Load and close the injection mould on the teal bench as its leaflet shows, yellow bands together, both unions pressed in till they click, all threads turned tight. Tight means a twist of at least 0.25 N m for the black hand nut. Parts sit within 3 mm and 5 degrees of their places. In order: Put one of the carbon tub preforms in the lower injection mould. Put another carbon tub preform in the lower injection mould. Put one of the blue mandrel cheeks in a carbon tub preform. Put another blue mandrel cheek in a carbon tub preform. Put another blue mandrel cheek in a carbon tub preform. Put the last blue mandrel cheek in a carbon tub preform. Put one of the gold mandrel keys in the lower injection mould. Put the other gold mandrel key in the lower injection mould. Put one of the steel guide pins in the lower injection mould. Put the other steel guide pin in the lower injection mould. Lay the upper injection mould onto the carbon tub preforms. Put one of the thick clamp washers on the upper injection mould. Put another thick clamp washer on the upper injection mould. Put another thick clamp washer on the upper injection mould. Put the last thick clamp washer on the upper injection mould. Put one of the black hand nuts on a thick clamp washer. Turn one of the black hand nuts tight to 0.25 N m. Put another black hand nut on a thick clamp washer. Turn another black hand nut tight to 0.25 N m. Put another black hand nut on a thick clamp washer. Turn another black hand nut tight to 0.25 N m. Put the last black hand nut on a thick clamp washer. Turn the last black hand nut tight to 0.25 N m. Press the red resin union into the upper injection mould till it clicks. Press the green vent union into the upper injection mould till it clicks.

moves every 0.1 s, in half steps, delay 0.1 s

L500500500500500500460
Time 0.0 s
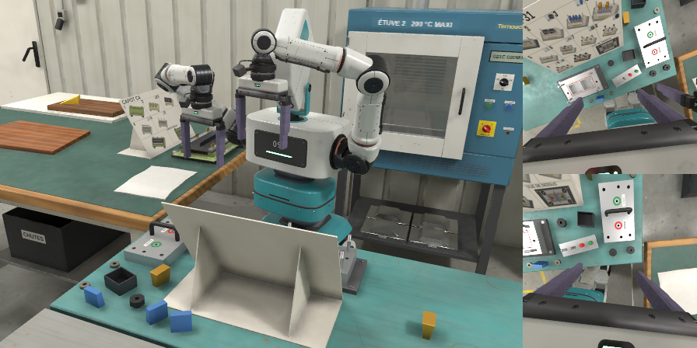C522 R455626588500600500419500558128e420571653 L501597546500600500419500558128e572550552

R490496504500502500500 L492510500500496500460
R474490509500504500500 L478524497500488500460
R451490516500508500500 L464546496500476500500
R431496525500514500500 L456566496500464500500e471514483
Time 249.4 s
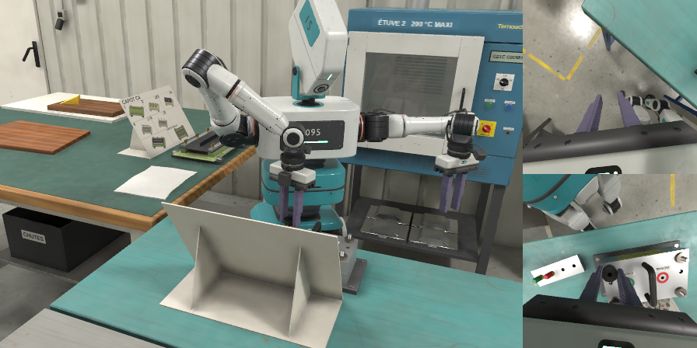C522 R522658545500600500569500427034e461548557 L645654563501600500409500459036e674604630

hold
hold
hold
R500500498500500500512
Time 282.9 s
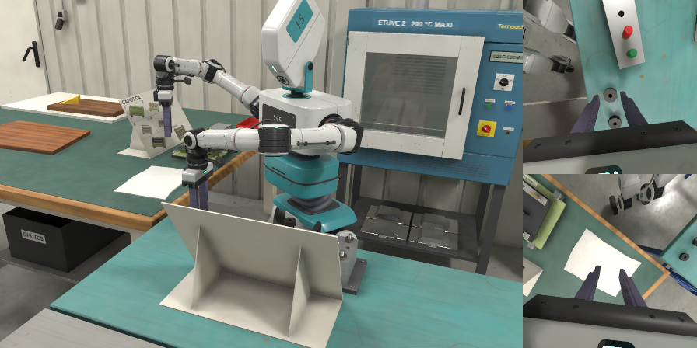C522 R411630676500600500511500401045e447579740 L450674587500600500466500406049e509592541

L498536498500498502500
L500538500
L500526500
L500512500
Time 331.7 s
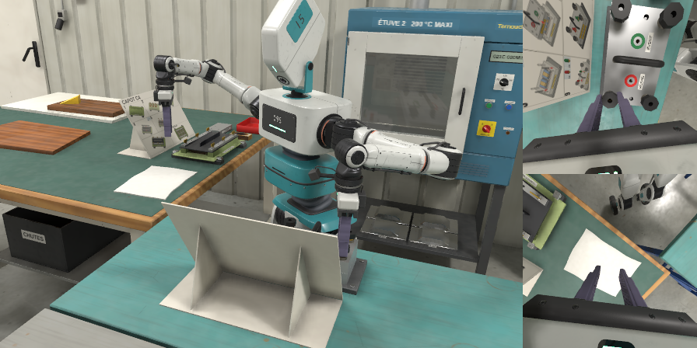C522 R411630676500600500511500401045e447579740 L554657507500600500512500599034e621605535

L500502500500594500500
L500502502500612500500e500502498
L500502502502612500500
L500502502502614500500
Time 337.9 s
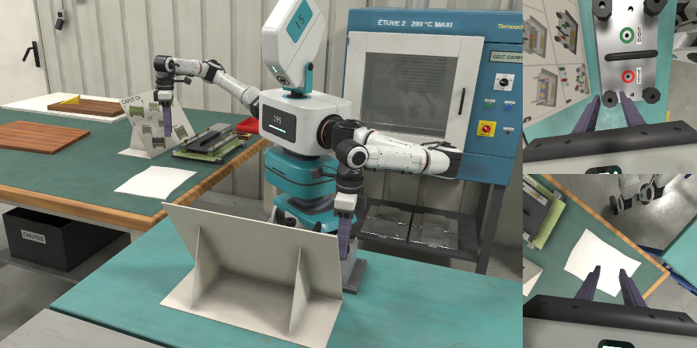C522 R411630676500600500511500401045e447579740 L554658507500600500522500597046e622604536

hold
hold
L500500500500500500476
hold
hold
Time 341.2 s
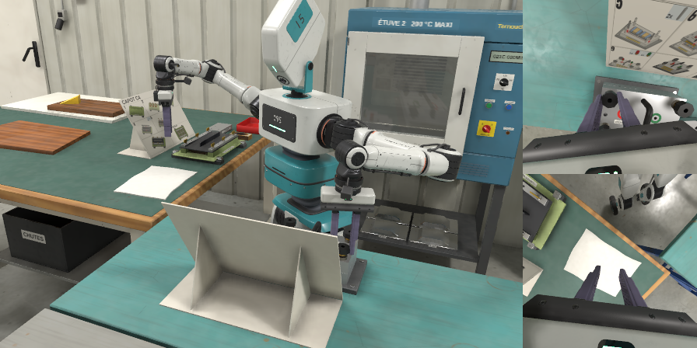C522 R411630676500600500511500401045e447579740 L554658507501600500402501519034e621606535

L500500500500612500500
L500500500500588500500e500504502
L500500500500542500500
hold
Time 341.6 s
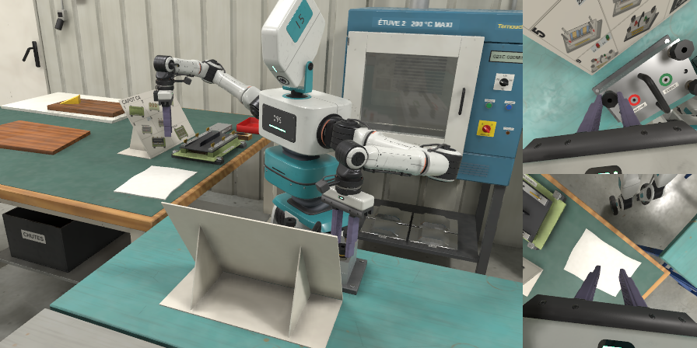C522 R411630676500600500511500401045e447579740 L554658507500600500438500578034e622606535

hold
L500500500500500500512
hold
hold
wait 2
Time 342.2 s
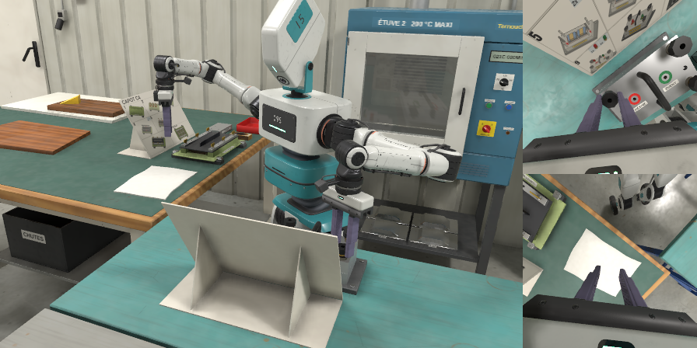C522 R411630676500600500511500401045e447579740 L554658507500600500439500579046e622606535

hold
L500500500500492500500
L500500500500454500500
L500500500500412500500
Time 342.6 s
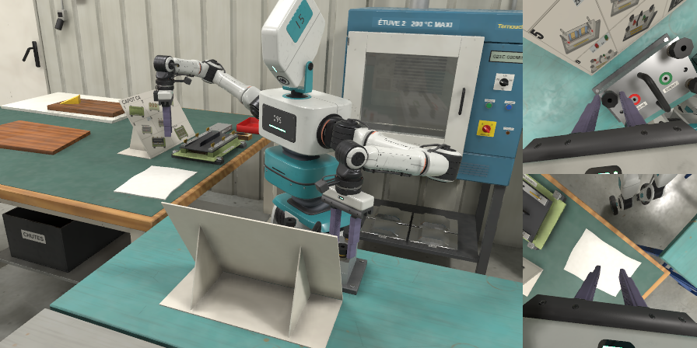C522 R411630676500600500511500401045e447579740 L554658507500600500433500574046e622606535

L500500500500392500500e500504502
L500500500500388500500
L500500500500388500500
L500500500500388500500
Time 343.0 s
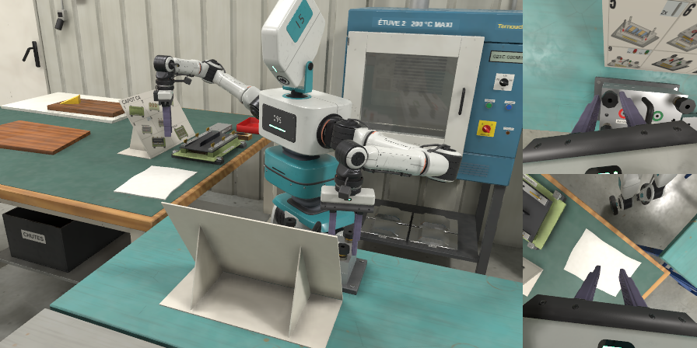C522 R411630676500600500511500401045e447579740 L554658507501600500400501504046e621606535

L500500500500388502500e498502502
L500500500500388502500
L500500500500388500500
L500500500500388500500
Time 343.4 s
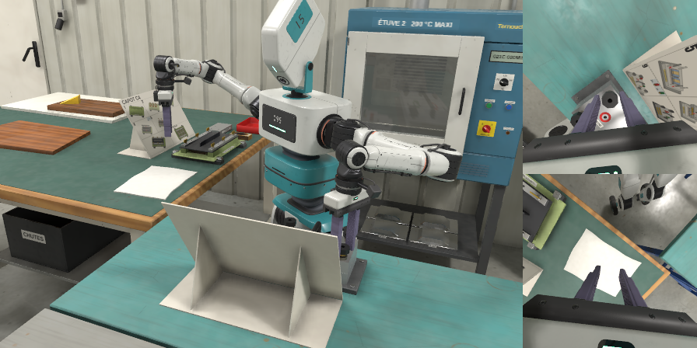C522 R411630676500600500511500401045e447579740 L554658507500600500431500428046e622606535

L498500500500388500500e500500502
L500500500500388500500
L500500500500388500500
L500500500500388500500e502502500
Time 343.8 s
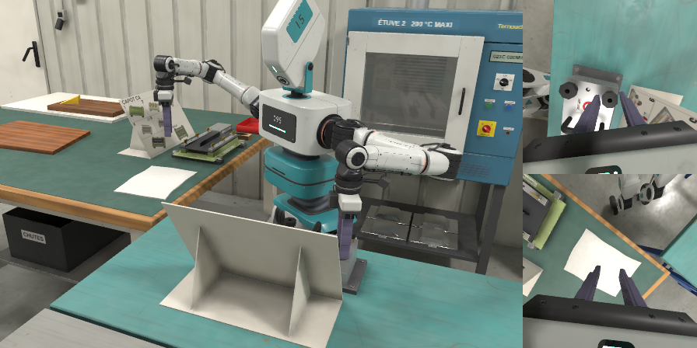C522 R411630676500600500511500401045e447579740 L554658507500600500508500400046e622605535

L500500500500388500500
L500500500500388500500
Re498500500 L500500500500388500500e500502500
L500500500500388500500
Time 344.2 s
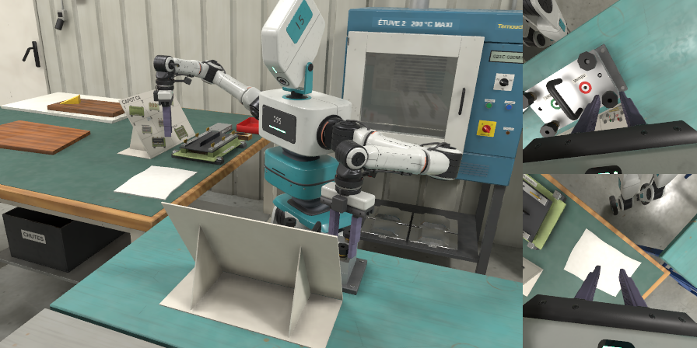C522 R411630676500600500511500401045e447580739 L554658507500600500580500440046e622605535

L500500500500390500500
L500500500500388500500
L500498500498388500500e500500498
L500500500500388500500
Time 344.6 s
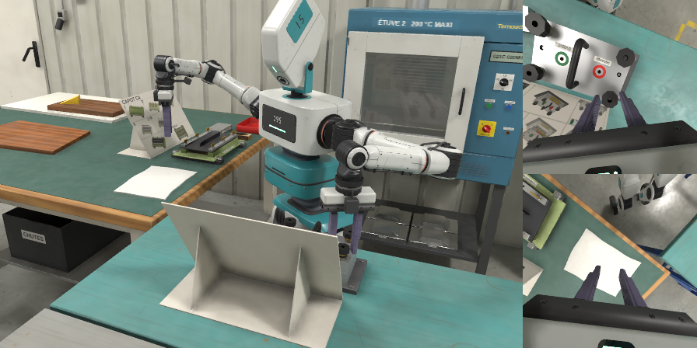C522 R411630676500600500511500401045e446580740 L554658507500600500598500521046e622605536

L500500500500388500500
L500500500500388500500e498502498
Re502494500 L500500500500388500500
L500500500500396500500e498500496
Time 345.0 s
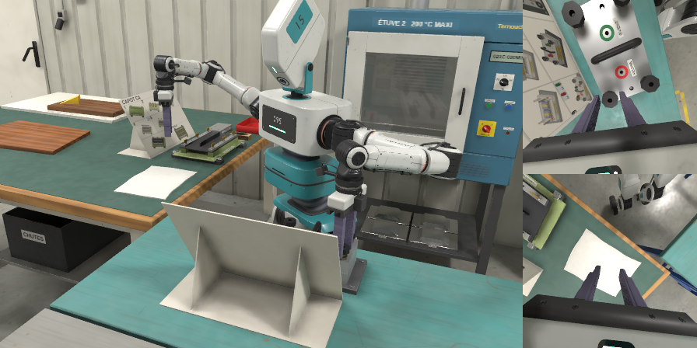C522 R411630676500600500511500401045e446580740 L554658507500600500550500587046e622605536

L500500500500436500500
L500500500500478500500
L500500500
hold
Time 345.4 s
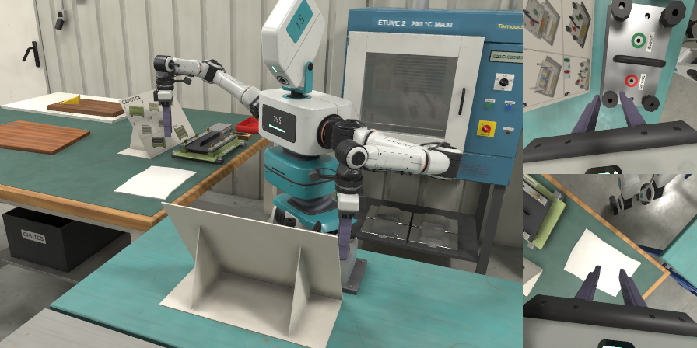C522 R411630676500600500511500401045e447579740 L554658507500600500512500599046e622605535

L500500500500500500476
hold
hold
hold
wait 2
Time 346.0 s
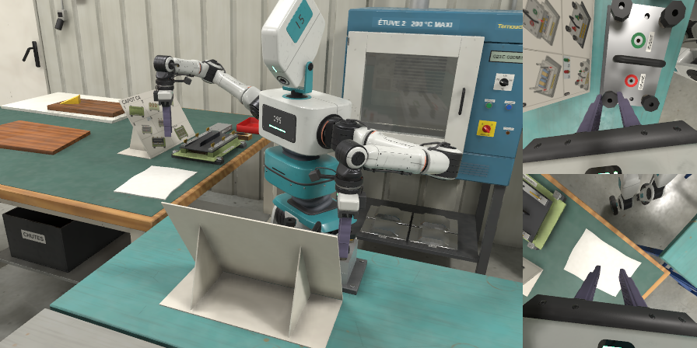C522 R411630676500600500511500401045e447579740 L554658507500600500512500599035e622605535

L500500500500508500500
L500500500500548500500
L500500500500590500500
L500500500500608500500e500502498
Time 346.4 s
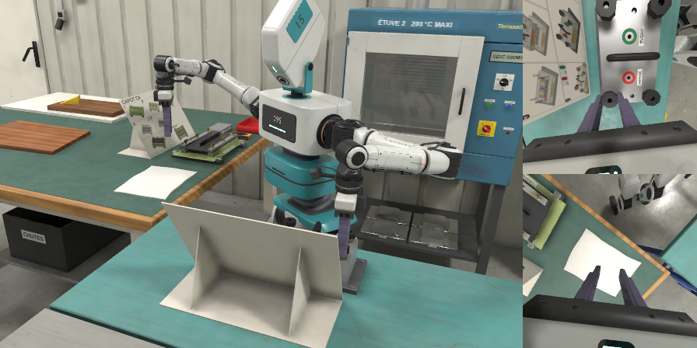C522 R411630676500600500511500401045e447579740 L554658507500600500536500593034e622605536

L500500500500612500500
L500500500500612500500
L500500500500612500500e498504498
L500500500500612500500
